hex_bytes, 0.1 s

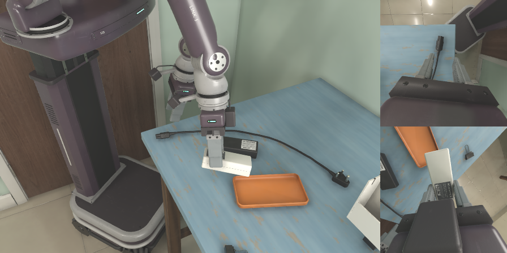R 62 522 491, 10 95 -29, -14 -28 -95, 47. L -49 584 729, -26 96 -6, -24 -1 97, 46. Camera 666, 0 66 75, 100 0 0

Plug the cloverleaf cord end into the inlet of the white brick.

80E8347F57FF83871E99F8097F180880080080082B
